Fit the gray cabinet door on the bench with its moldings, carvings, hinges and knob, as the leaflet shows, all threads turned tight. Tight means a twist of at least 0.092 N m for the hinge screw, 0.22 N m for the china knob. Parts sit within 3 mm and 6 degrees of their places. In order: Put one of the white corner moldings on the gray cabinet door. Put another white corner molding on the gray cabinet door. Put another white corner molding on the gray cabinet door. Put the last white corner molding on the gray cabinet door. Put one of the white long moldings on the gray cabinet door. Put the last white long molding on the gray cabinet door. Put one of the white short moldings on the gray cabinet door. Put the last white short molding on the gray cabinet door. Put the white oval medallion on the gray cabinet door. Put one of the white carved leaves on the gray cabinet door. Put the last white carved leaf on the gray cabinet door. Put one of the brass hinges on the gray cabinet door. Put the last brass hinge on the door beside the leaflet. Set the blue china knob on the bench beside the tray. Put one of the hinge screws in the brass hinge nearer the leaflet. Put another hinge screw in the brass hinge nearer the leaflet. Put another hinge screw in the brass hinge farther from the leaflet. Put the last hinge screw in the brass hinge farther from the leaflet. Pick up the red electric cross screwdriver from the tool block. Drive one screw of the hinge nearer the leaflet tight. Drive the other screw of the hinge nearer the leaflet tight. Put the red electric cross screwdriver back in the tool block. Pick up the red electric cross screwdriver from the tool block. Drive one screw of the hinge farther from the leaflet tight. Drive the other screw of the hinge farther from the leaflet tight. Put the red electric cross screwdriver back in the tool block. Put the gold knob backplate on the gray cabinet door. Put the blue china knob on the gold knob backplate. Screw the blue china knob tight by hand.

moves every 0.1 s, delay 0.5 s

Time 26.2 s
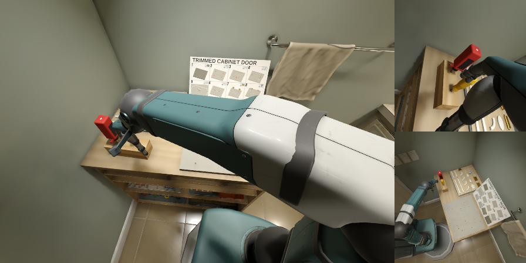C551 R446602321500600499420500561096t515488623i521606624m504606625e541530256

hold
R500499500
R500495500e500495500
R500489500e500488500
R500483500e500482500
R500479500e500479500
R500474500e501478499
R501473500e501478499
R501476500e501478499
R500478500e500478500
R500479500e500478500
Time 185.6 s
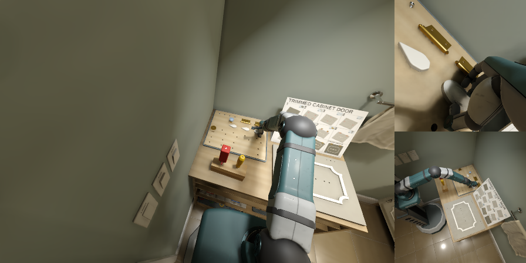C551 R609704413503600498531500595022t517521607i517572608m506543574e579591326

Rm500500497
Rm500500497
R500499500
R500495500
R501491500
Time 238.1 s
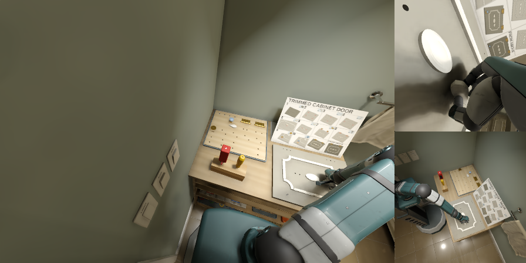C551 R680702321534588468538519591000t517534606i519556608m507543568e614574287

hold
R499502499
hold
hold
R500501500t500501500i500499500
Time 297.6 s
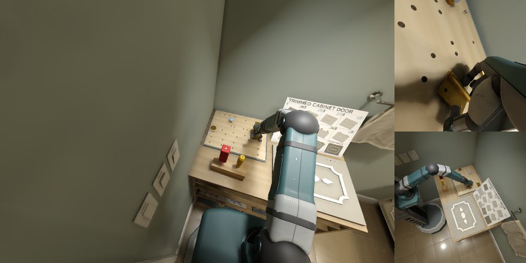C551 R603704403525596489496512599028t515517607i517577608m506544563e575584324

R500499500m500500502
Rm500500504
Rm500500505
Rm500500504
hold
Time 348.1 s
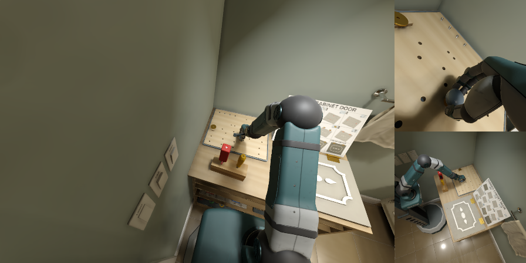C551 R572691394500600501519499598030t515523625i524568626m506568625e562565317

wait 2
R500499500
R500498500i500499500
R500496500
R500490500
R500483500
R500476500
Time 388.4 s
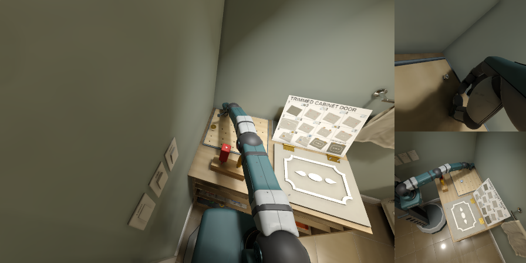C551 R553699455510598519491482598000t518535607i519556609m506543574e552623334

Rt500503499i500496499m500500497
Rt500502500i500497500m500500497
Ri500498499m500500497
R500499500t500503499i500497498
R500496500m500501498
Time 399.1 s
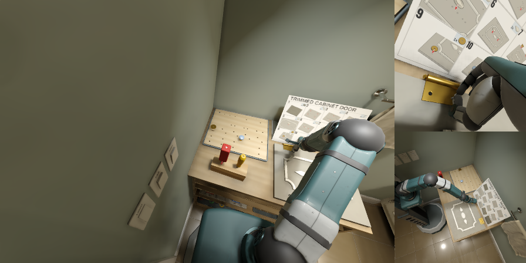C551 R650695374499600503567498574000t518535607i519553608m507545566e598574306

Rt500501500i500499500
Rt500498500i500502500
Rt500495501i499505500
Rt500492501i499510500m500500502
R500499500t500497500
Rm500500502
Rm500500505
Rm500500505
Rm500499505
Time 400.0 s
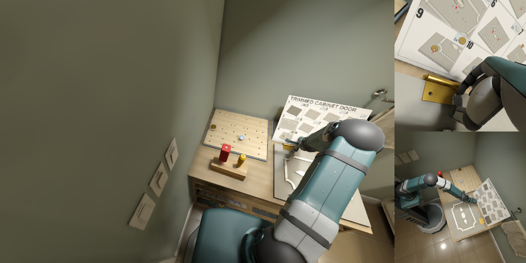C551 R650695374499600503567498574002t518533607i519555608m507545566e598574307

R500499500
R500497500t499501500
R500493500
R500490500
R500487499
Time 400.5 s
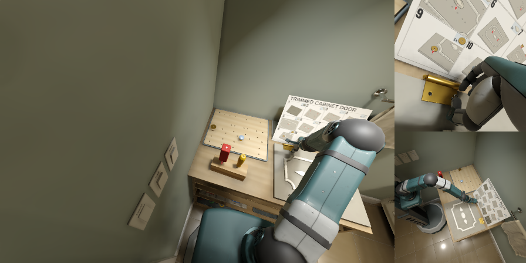C551 R650695374499600503567498574009t518530607i518564608m507544572e598574306

R501485497
R501487497
R501493498
hold
hold
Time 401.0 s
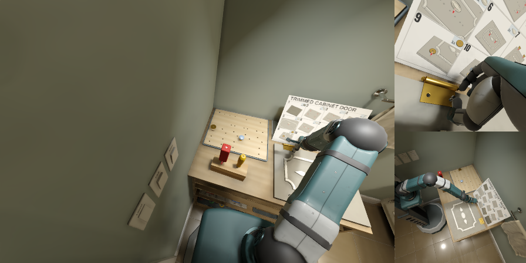C551 R650692374499600503567498574007t517531607i518564608m507543574e597572305

hold
R493500506500498500500t500499500
R484499512500495499500
R473498520500491497500
R466498525500488496500
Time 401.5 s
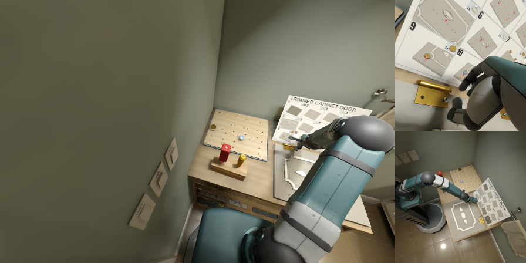C551 R650688373499600503567498574007t517531607i518564608m507543574e596569304

R460498531500485495500
R456499534500484494500
R453499535500483493500
R453500535501483493500
R453500534501483493500
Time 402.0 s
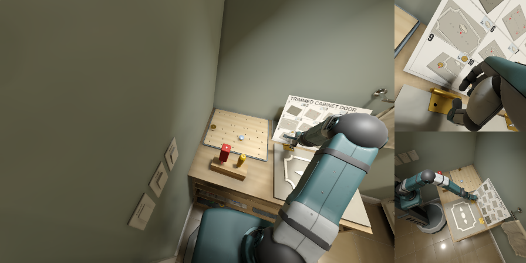C551 R642687379502600503560497580008t517530607i518564608m507543574e593569306

R453501534501483493500
R453500534502483493500
R452501534502483493500
R453502534502484493500
R453501534502484492500
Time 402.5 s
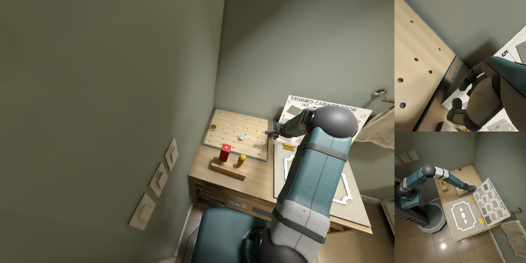C551 R620687396513599505533491594008t517530607i518564608m507543574e583570313

R453502534503485492500
R453502533503485493500
R454502533503486493500
R454502533503486493500
R454502533503486493500
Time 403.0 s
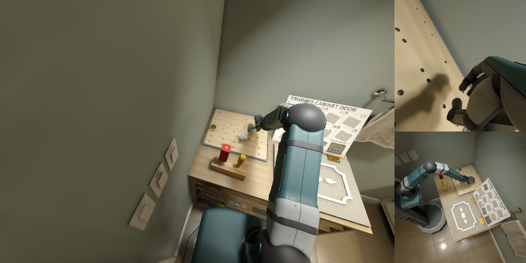C551 R595688416525596514499486599008t517530607i518564608m507543574e570575322

R453503533503487493500
R453503533503488494500
R454503533504489495500
R459503529503490496500
R464503525502492497500
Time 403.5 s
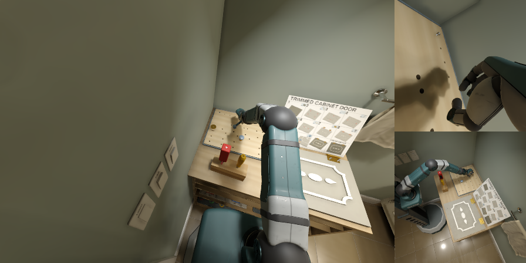C551 R574688432532592524474484595008t517530607i518564608m507543574e561583327

R471502521502494498500
R477502516
R484501512501498500500
R488501509
R493500505500499500500
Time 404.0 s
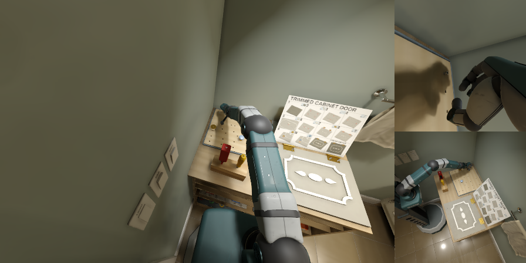C551 R552690449535587535454483587008t517530607i518564608m507543574e551597333

hold
hold
hold
R502508505
R505516509500501500500
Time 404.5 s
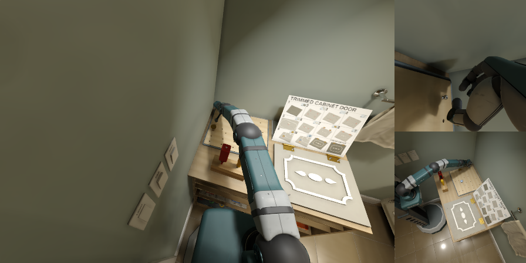C551 R542691456534586538449483584008t517530607i518564608m507543574e546608334

R505519507
R502514503
R500508500
R500506500
hold
hold
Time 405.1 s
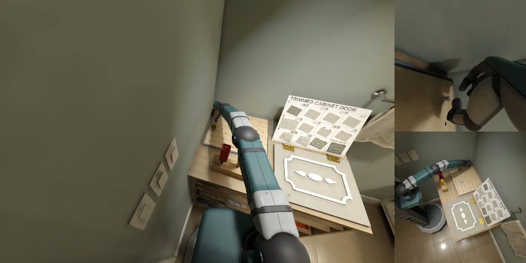C551 R543694458534586538450483585008t517530607i518564608m507543574e546616335

hold
Rt500505500i500494500
hold
Ri501494500
Ri501494500
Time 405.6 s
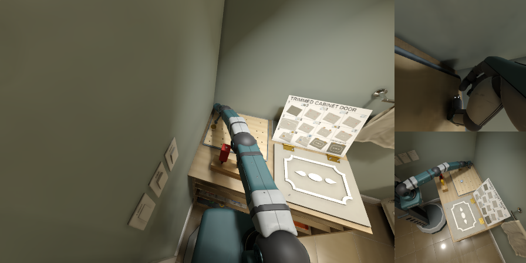C551 R543698459534586538450483585008t517530607i518564608m507543574e546623334

Ri501494500
Rt501502500i501494499
Rt501499499i500499499
Rt501502497i501498497m500500498
Ri500498497m500500497
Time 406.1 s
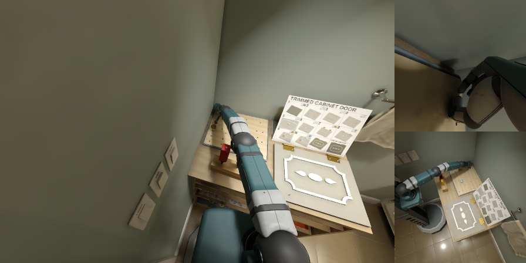C551 R543698459534586538450483585001t517535607i518557609m507543574e546623334

Rt500504498i500496498m500500497
Rt500503499i500496499m500500497
Rt500502500i501497500m500500497
hold
R500499499i501497499
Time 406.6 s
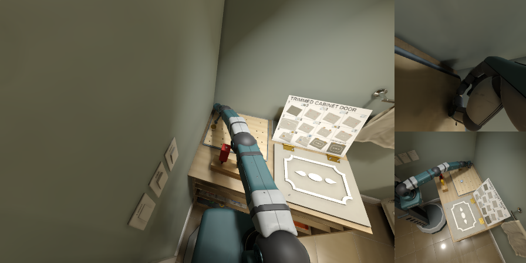C551 R543698459534586538450483585000t518535606i519554608m507543572e546623334

R500497499t500503498i500497498m500501499
R500494500t500504498i500496498m500501499
R500492500m500500499
R500488500m500500499
R500484500
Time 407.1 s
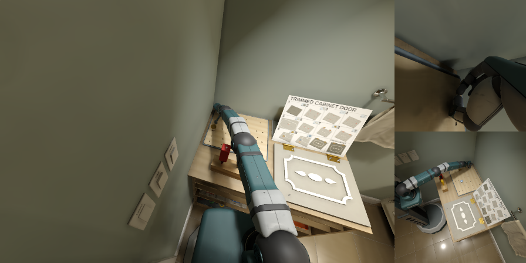C551 R543698459534586538450483585000t518535606i519554609m507543568e546623334

R506481496500501500500
R517481486500502500500
R528484476500504500500
R536489469500505500500
R541493466499506500500m500500499
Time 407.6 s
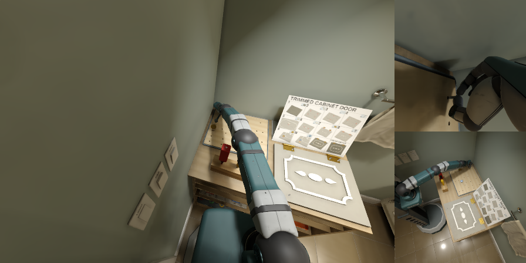C551 R543694459534586538450483585000t517535606i519553609m507544567e546619334

R543495465499507500500t501505498i501495497m500500498
R544497465499507500500t501506497
R544498465500507500500t501507497i502494496m500501498
R544498465500507500500i502493496
R543498465499507500500m500501498
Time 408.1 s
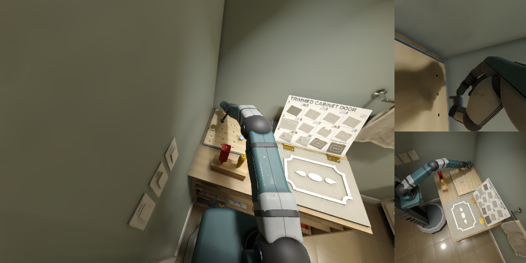C551 R555686448536586536455482587000t517535606i519553609m507544566e550597333

R544498465499508500500t501507496
R544498465499508500500
R544499465499508500500
R544500465500508500500
R544500466500509500500
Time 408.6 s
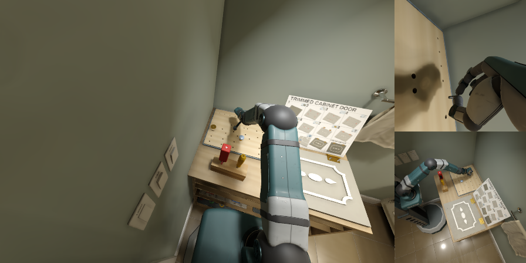C551 R579684428541586531467482593000t518535607i521553609m507545563e561579326

R544500465500509500500t501505498i499495497
R544501465499509500500t501504498i499496497m500499501
R544501465499509499500m500499502
R544501465500509499500
R544502464500510500500i500496498m500500502
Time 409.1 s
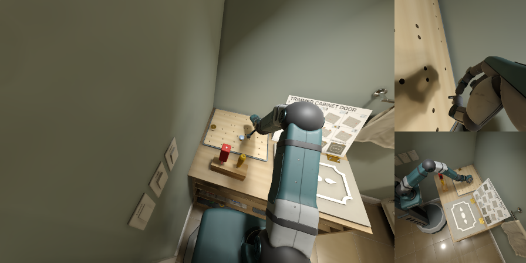C551 R602684409544586525482482597000t518535606i521553609m507545563e571571319

R542503466500510500500
R539504469499509500500
R533504474499507500500
R526505479500506499500
R518507485500504499500
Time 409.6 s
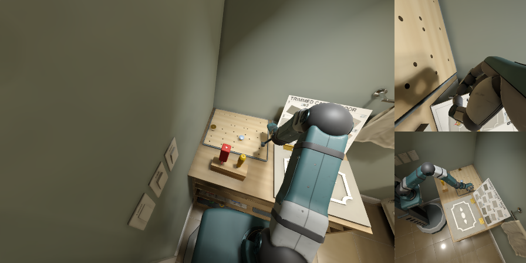C551 R621684393548586518496482598000t518535607i519553609m507544564e580568314

R510510492
R505511497
R502510499
R501506499
R500502500
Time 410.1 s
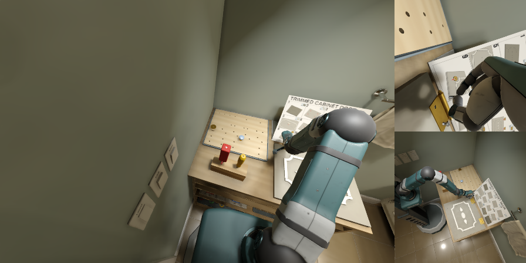C551 R638687379550586511509482598000t518535607i519553609m507545565e589568309

hold
hold
hold
R500502500497498500500
R499504500494496499500
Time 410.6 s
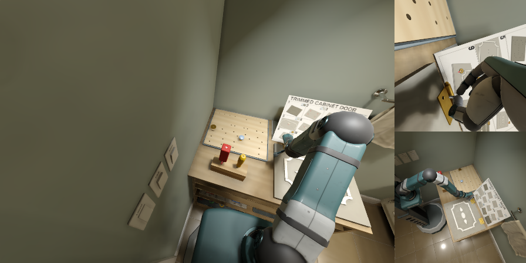C551 R640691378550586510510483598000t518535607i519553609m507545565e591571310

R499505501492495499500
R499505500492495499500
R499503500
hold
R500500500
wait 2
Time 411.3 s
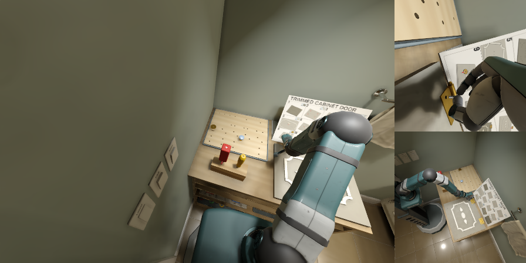C551 R640693378551586506506490599000t518535607i519553609m507545565e591571310

R500501500
R501501500
R501501500
R500501500t500503498
R500502500
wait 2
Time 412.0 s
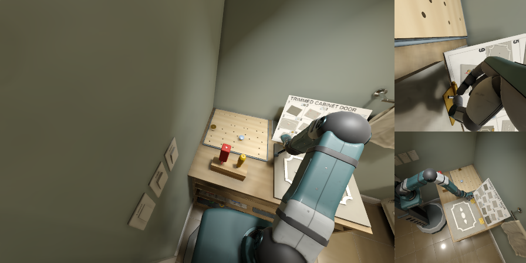C551 R639694378551586504503494600000t518535607i519553609m507545565e591572310

hold
hold
R499500501
hold
hold
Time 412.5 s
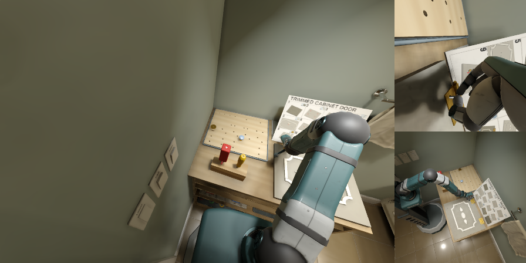C551 R640694378551586504503494600000t518535606i519553609m507545565e591572311

R500501500
hold
R500501500
R500501500
hold
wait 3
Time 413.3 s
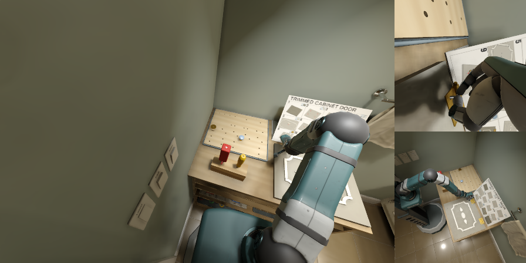C551 R639695378551586504503494600000t518535606i519553609m507545565e591573311

hold
R500501500
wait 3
Rt500503499i501497498
Rt500501499i500499499
Rt500499500i500501500
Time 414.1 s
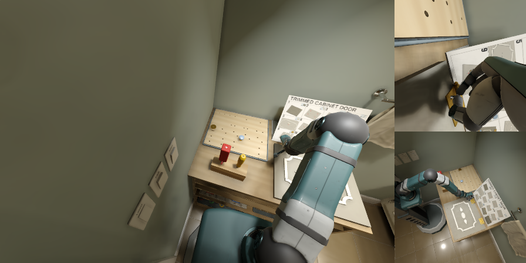C551 R639695378551586504503494600000t518534606i519553609m507545565e591573311

Rt500497500i499503500
Rt500494500i499506500
Rt500494501i499509500m500499503
Rt500499500i499507499m500499504
Rm499500506
Rm499500506
R500499500
Rt500501500m500500502
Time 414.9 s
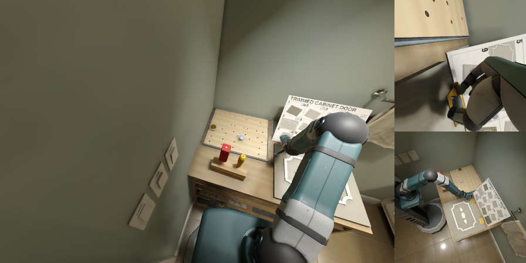C551 R639695378551586504503494600004t518531607i518556609m507545565e591573311

R500497500m500500501
R500495500
R500492500
R499489499
R495486498499499500500
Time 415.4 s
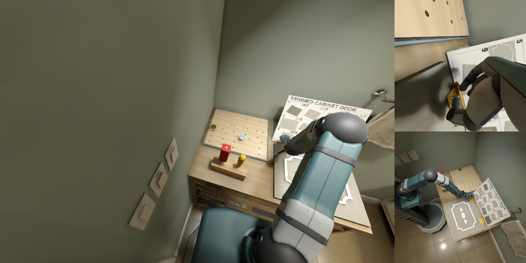C551 R639695378551586504503494600008t518530607i518564608m506543573e591573311

R491486497
R493491498500499500500
hold
R500500500
hold
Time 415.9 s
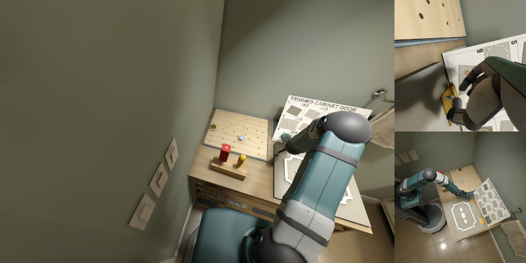C551 R639692378551586504503493600008t518531607i518564608m506543574e590570310

R500497500
R500488500
R500479500
R500482500
hold
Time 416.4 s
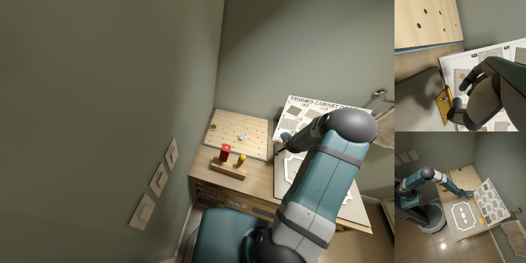C551 R637688377551586504502494600008t518531607i518564608m506543574e588567308

hold
hold
hold
Rt500497504i499504506m500500505
Rt500486514i498517515m499502520
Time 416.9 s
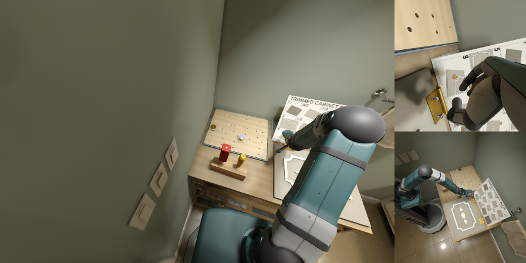C551 R637681377551586504502494600008t518531607i518564608m506543574e587562306

Rt501470517i499531516m498523542
Rt499466512i502534509m498555545
Rt499473503i504521502m499553529
Rt497486499i505510499m500537508
Rt498492499i503504499m500519500
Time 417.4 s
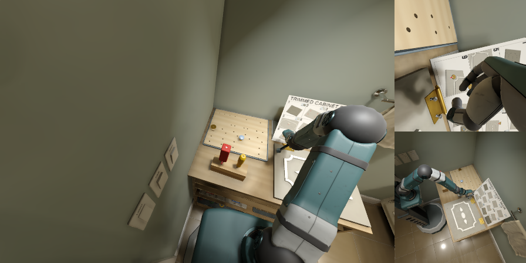C551 R637682377551586504502494600009t518530607i517565609m506543575e586562306

hold
Rm500505500
hold
R497499498t500510501i500490501m500489499
R489498496500500502500i500488502m500488500
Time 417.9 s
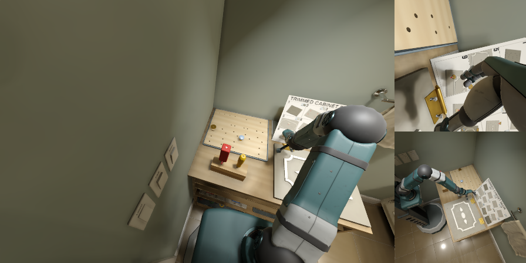C551 R637682377551586504502494600096t516491624i520604625m504599625e586562306

R480495494500500504500t500509501i500493500m500490500
R471491491500501506500t500505500i500496499
R464486489500501507500t500508501i500497500m500498500
R458482487499501509500t500502500i500499500
R455479487498502510500
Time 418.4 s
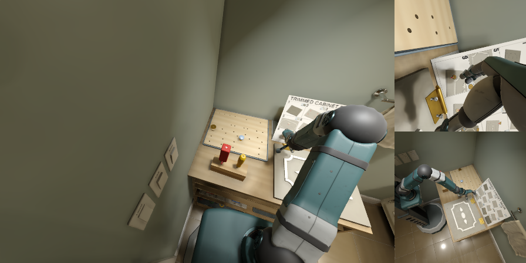C551 R635681376550586504502494600087t516496624i521597626m504598625e585562305

R455477487498502511500
R456476487498502510500
R455475487498502510500
R455474487497502510500
R456474487496502510500
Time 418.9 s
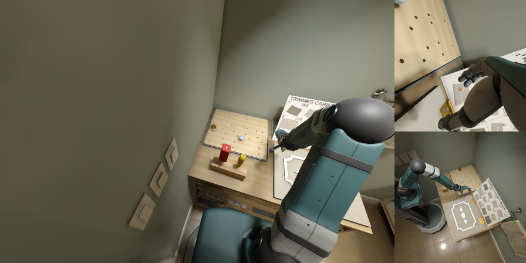C551 R618675371540592503504495600076t516502625i521593625m504593625e578553301

R456474488496502510500
R455474488496502510500
R454474488496501509500
R454475488496500508500
R454475488495500508500
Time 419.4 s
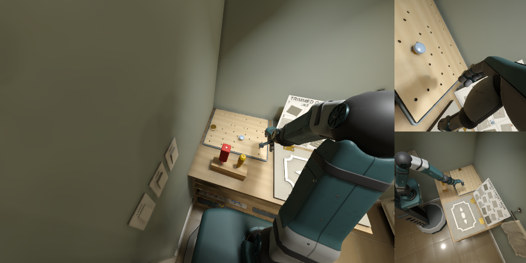C551 R592661363521598498508501600077t516501624i521594625m504593625e563539285

R453476487495500508500
R452478487495499507500
R451480487495497506500
R452483488495496505500
R457487489495496504500
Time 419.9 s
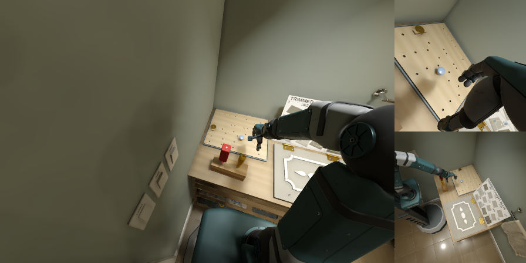C551 R571649357508599492509508599077t515501624i521594625m504593625e555533273

R463491491497496503500
R470494494499495502500
R476498495499495501500
R481500496499495500500
R487500497
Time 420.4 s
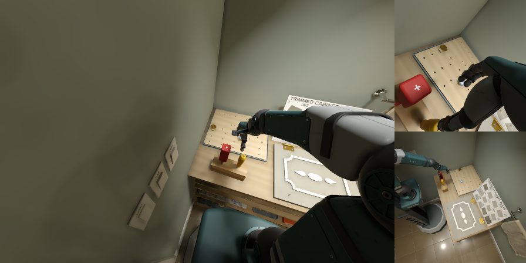C551 R548639350498599483504517599077t516501624i521594625m504593625e550530260

R493500498
hold
R499500500500500500500
hold
R499506500501501501500
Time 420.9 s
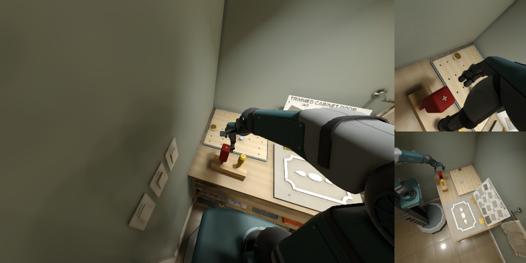C551 R536637346498598481495519598077t515501624i521594625m504593625e549530256

R499520500503505503500
R499532500503506503500
R500538500502504502500
R500536500
R500529499
R500520500
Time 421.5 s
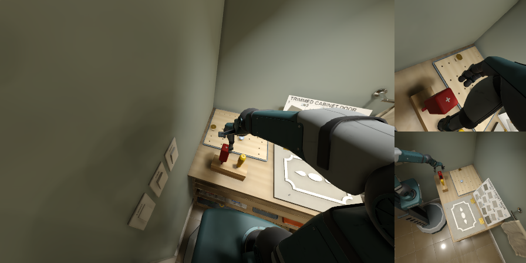C551 R534639346497598482496518598077t515501624i521594625m504593625e549530258

R501512500
R501506500
hold
R500500499
hold
